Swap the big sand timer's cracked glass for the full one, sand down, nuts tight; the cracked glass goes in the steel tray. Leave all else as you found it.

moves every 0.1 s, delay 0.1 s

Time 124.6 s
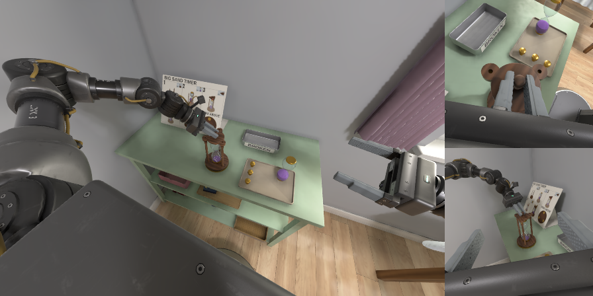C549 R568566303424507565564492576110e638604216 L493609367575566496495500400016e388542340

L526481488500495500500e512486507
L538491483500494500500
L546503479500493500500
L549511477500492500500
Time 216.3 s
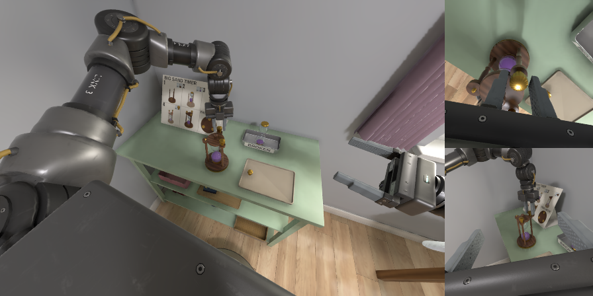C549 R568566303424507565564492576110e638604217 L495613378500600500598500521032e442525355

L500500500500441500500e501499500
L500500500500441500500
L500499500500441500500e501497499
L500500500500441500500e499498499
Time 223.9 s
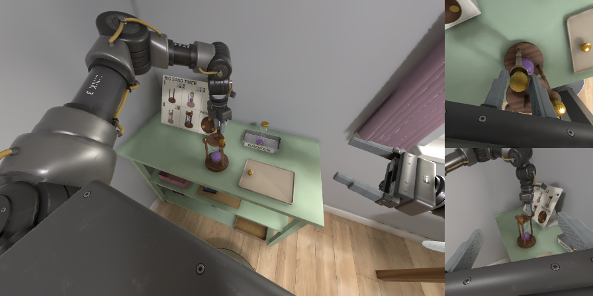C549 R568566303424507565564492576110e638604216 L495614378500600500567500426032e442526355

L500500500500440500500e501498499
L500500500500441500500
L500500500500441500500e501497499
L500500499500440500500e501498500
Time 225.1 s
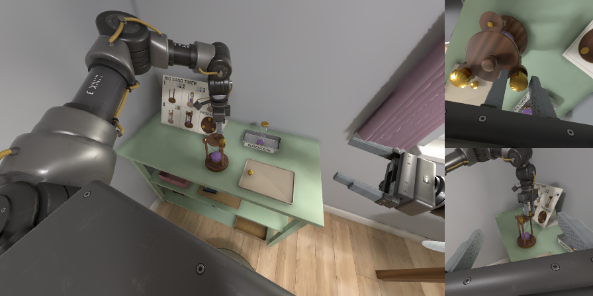C549 R568566303424507565564492576110e638604216 L495614378500600500490500599032e442525355

L500500500500441500500e500500500
L500500500500441500500e501500500
L500499500500441500500
L500500499500445499500e498507502
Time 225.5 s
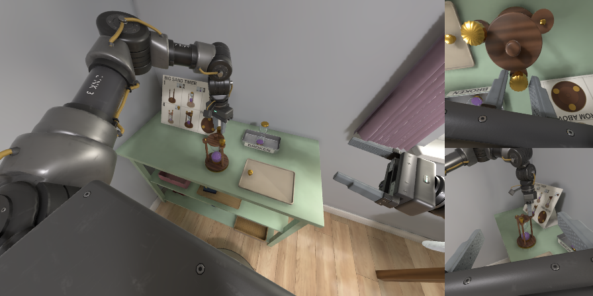C549 R568566303424507565564492576110e638604216 L495614378500600500419499559032e442525355

L499500500500464500500
L499500500500485500500
hold
L500500500500500500490
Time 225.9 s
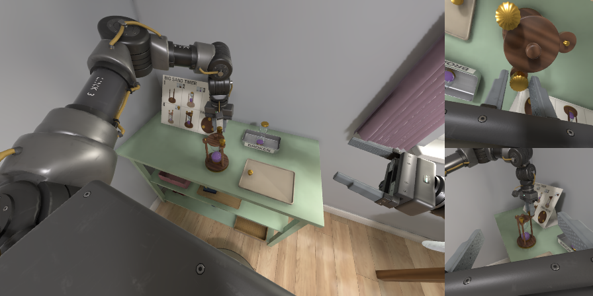C549 R568566303424507565564492576110e638604216 L495614378500600500402500520032e442527356

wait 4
L500500500500500500497
hold
hold
L500500500500524500500
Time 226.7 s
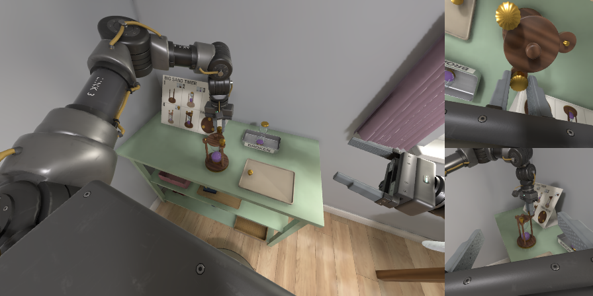C549 R568566303424507565564492576110e638604216 L495614378500600500402500520024e442527356

L500500500500547500500
L500500500500558500500e502489497
L500500500500559500500
L500500500500559500500
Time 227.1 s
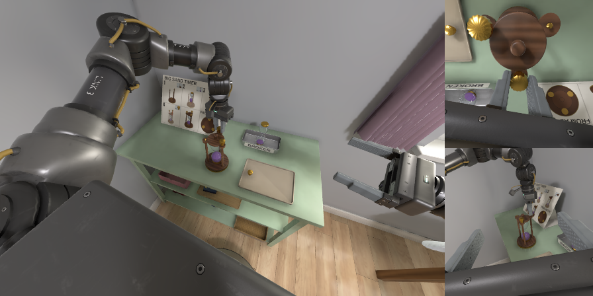C549 R568566303424507565564492576110e638604216 L495614378500600500425500566024e442525355

L500500500500560500500e504489496
L500500500500560500500
L500500500500560500500e503495498
L500500500500559501500
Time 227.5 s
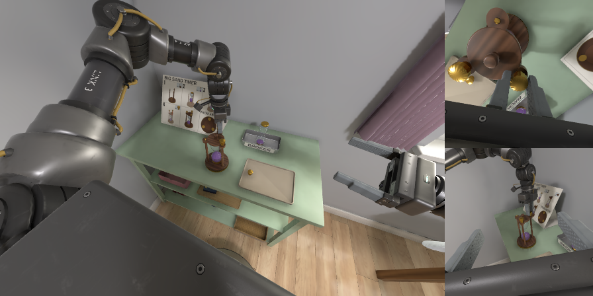C549 R568566303424507565564492576110e638604217 L495614378500600500499500600024e443521354

L500500500500559500500e500502501
L500500500500560500500
L500500500500559500500e499502501
L500500500501560500500
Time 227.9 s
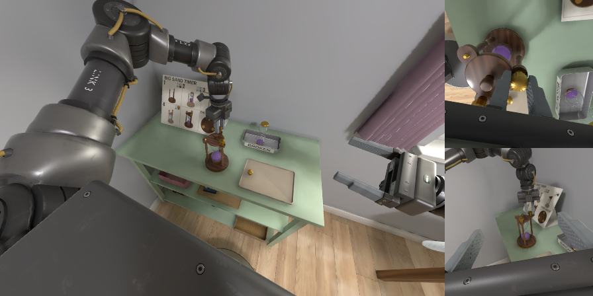C549 R568566303424507565564492576110e638604216 L495614378500600500573500568024e444521354

L500500500500559500500e500500500
L500500500500559500500e499501500
L500500500500559500500
L500500500500559500500e499500500
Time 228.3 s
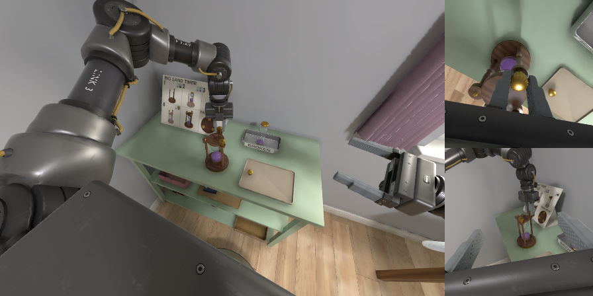C549 R568566303424507565564492576110e638604216 L495614378500600500600500491024e444521354

L500500500500559500500
L500500500500559500500e498503501
L500500500500559500500
L500500500500559500500e499500500
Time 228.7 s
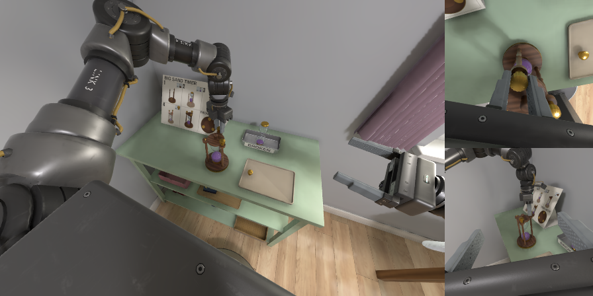C549 R568566303424507565564492576110e638604216 L495614378500600500560500420024e444520354

L500500500500560500500
L500500500500559500500e498502501
L500500500500559500500
L500500500500559500500
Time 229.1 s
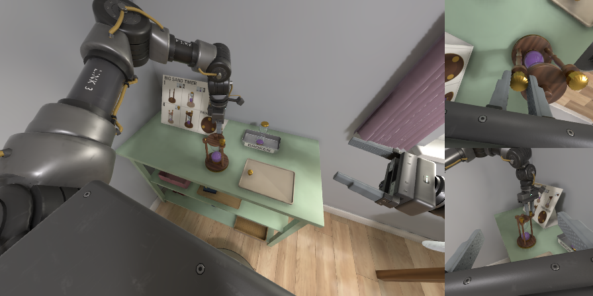C549 R568566303424507565564492576110e638604216 L495614378500600500481500402024e444520354

L500500500500560500500
L500500500500559500500
L500500500500555500500
L500500500500536500500
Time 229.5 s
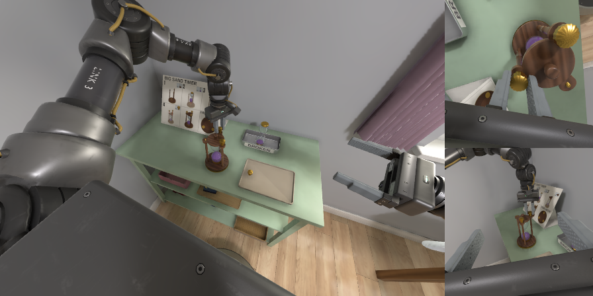C549 R568566303424507565564492576110e638604216 L495614378500600500415500448024e445518353

hold
L500500500500503500500
hold
hold
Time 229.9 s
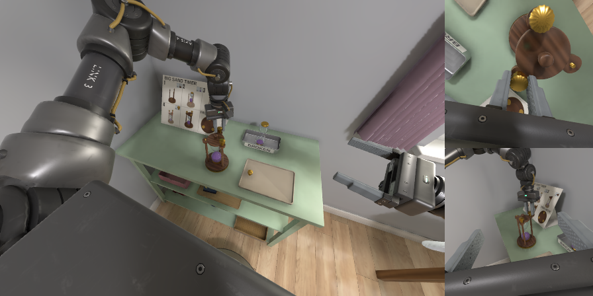C549 R568566303424507565564492576110e638604216 L495614378500600500403500478024e446516352

hold
L500500500500499500508
hold
hold
hold
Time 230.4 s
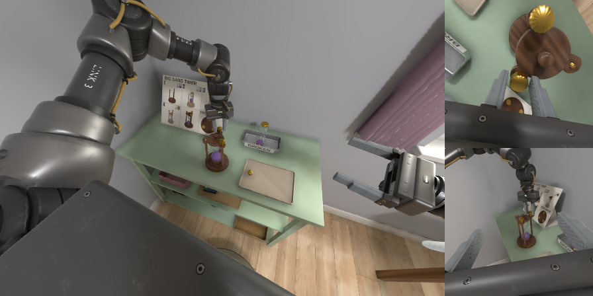C549 R568566303424507565564492576110e638604216 L495614378500600500403500477032e446516352

L500500500500489500500
L500500500500469500500
L500500500500452500500
L499500499500446500500
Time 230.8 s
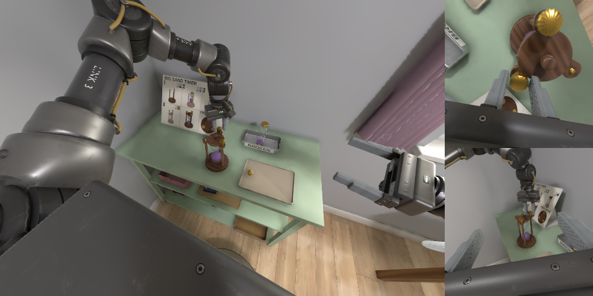C549 R568566303424507565564492576110e638604216 L495614378500600500409500459032e445517352

L499500499500446500500
L500500500500446500500
L500500500500446500500
L500500500500446500500
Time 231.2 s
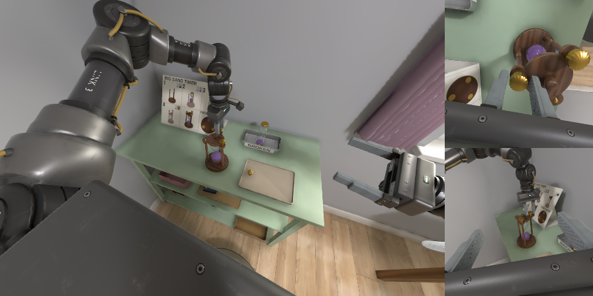C549 R568566303424507565564492576110e638604216 L495614378500600500462500407032e443522354

L500500500500446500500
L500500500500446500500
L500500500500446500500e500500500
L500500500500446500500
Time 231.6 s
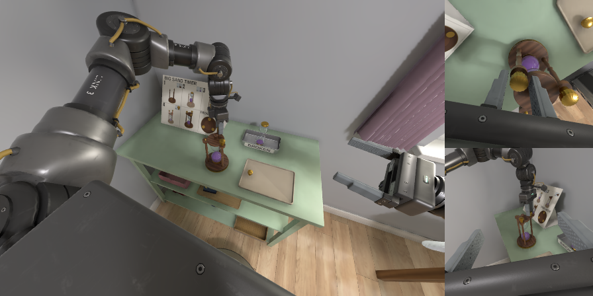C549 R568566303424507565564492576110e638604216 L495614378500600500537500407032e442526355

L500499500500446500500e500500500
L500500499500445500500e500498499
L500500500500446500500
L500500500500445500500e500500500
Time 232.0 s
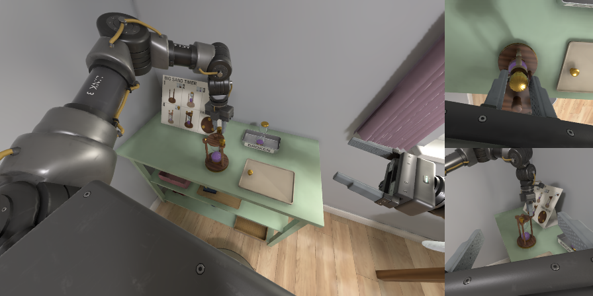C549 R568566303424507565564492576110e638604216 L495614378500600500591500458032e442526355

L500500500500445500500e501499500
L500500500500445500500
L500500499500445500500e501500500
L499500500500446500500e500497499
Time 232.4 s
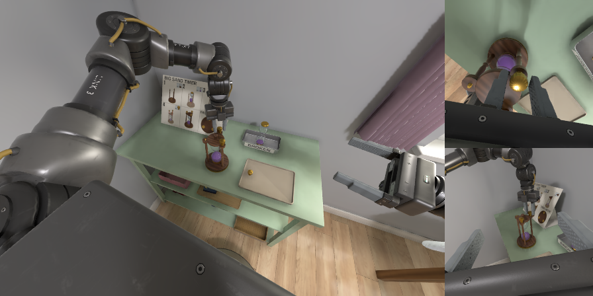C549 R568566303424507565564492576110e638604216 L495614378500600500594500534032e442526355

L500499500500458500500
L500500500500477500500
hold
L500500500
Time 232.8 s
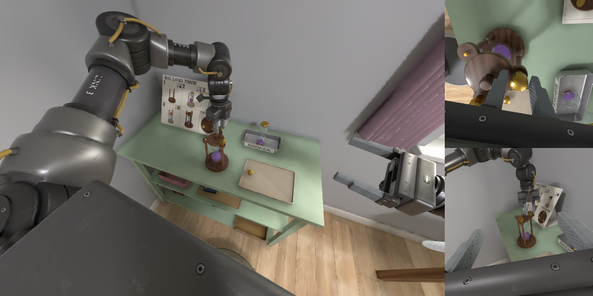C549 R568566303424507565564492576110e638604217 L495614378500600500560500580032e442526355

L500500500500501500490
hold
L500500500500500500500
hold
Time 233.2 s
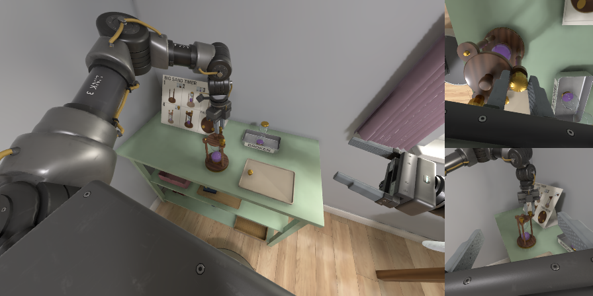C549 R568566303424507565564492576110e638604217 L495614378500600500560500580025e442526355

hold
L500500500500500500497
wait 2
L500500500500520500500
L500500500500541500500
L500500500500551500500
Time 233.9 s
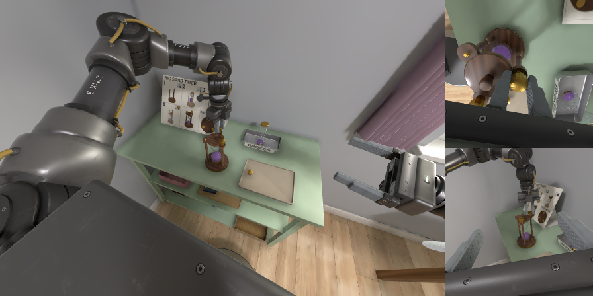C549 R568566303424507565564492576110e638604216 L495614378500600500567500575024e442526355

L500500500500551500500e504489497
L500500500500552500500
L500500500500552500500
L500500500500552500500
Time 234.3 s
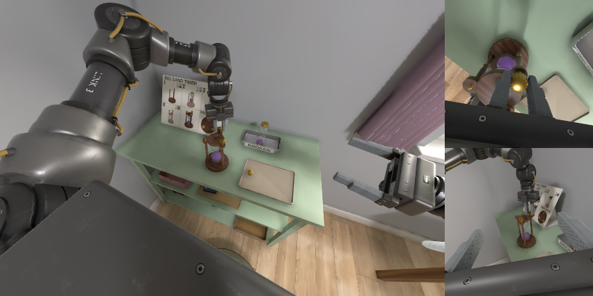C549 R568566303424507565564492576110e638604216 L495615378500600500599500512024e443522354

L500500500500552500500e500498499
L500500500500552500500
L500500500500551500500e498503501
L500500500500551500500
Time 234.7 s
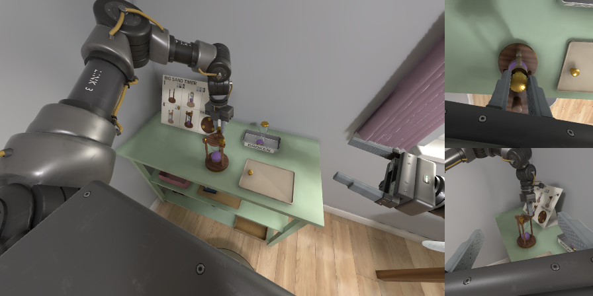C549 R568566303424507565564492576110e638604216 L495614378500600500581500442024e444520353

L500500500500552500500e498501500
L500500500500552500500
L500500500500548500500
L500500500500532500500
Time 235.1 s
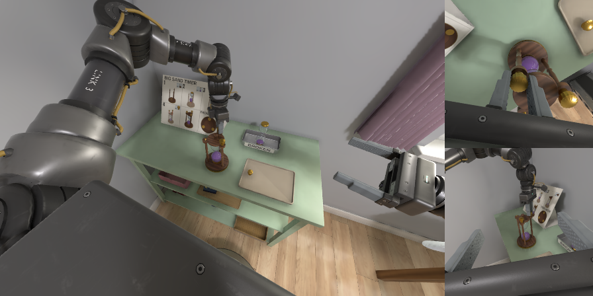C549 R568566303424507565564492576110e638604217 L495614378500600500523500403025e444520354

hold
hold
hold
L499499500500500500518
hold
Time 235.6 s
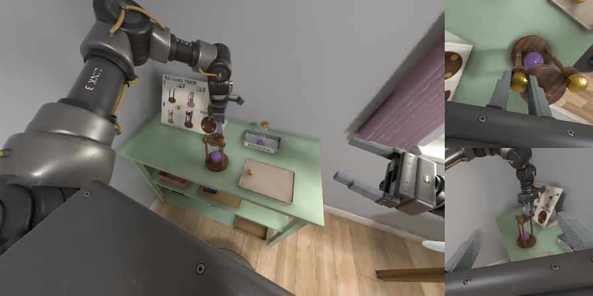C549 R568566303424507565564492576110e638604217 L495614378500600500495500400024e445519353

hold
hold
L500500500
hold
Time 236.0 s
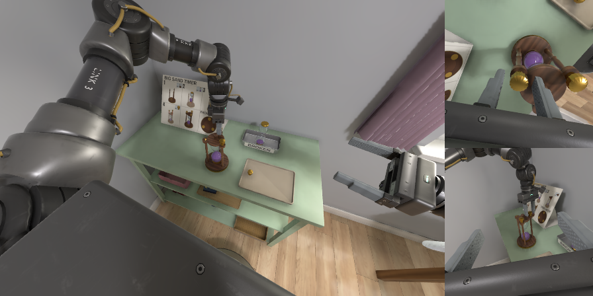C549 R568566303424507565564492576110e638604217 L495614378500600500495500400042e444519353

L501494499500497500500
L501482499500491500500
L506477495500485500500
L514482488500483500500
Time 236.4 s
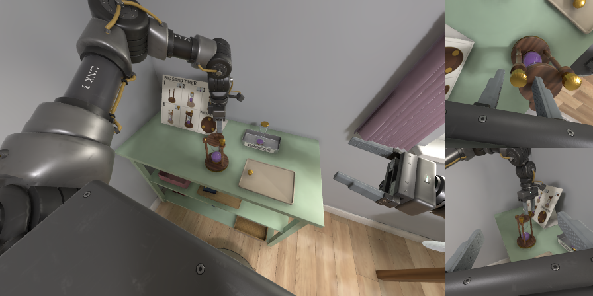C549 R568566303424507565564492576110e638604216 L496610378500600500503500400042e444518352

L524494480500481500500
L535506473500476500500
L540516469500472500500
L541523467500470500500
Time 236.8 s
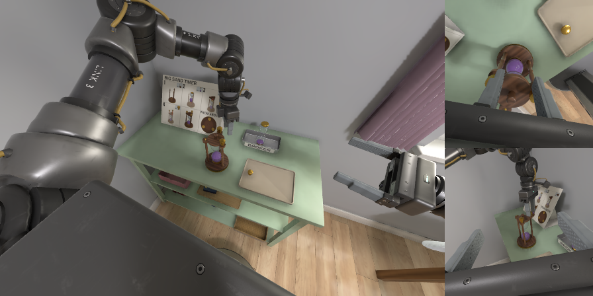C549 R568566303424507565564492576110e638604217 L507609369500600500533500406042e450517352

L539528469500470500500
L536532471500470500500
L533537474500470499500
L529542476500470499500
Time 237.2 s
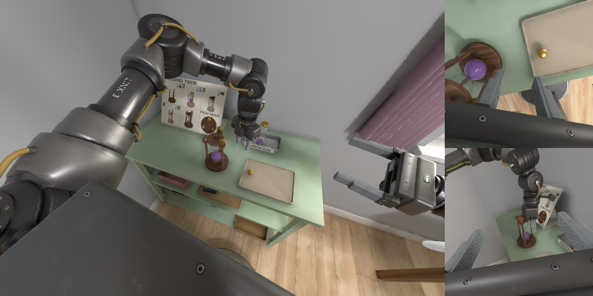C549 R568566303424507565564492576110e638604217 L522620357499600500569500428042e464526353

L525545480500471500500
L518546485500473500500
L512544490500475500500
L507538495500479499500
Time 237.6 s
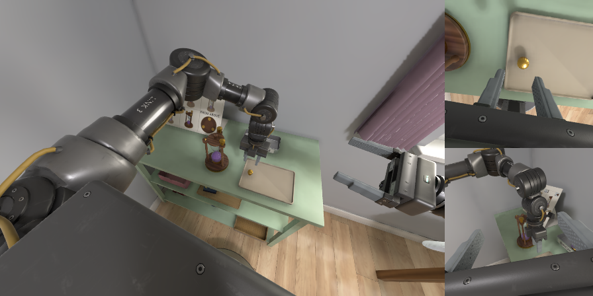C549 R568566303424507565564492576110e638604217 L531639349499600500592501461042e476542352

L503527498501485499500
L500513499
hold
L500499500500500500500
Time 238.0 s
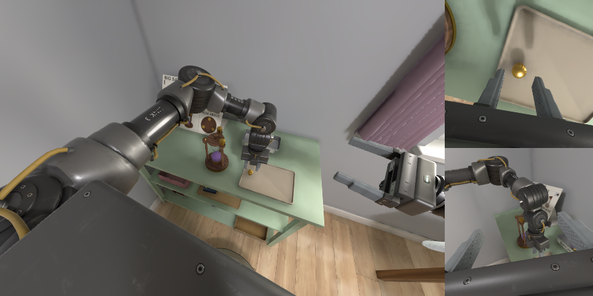C549 R568566303424507565564492576110e638604216 L533648348500600500597500477042e479552351

hold
hold
L500508500
L500515499
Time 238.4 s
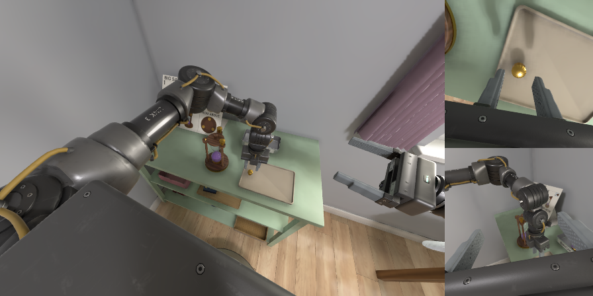C549 R568566303424507565564492576110e638604216 L533648348500600500597500478042e478552352

L500518499
L500516500
L500513500
L500511499
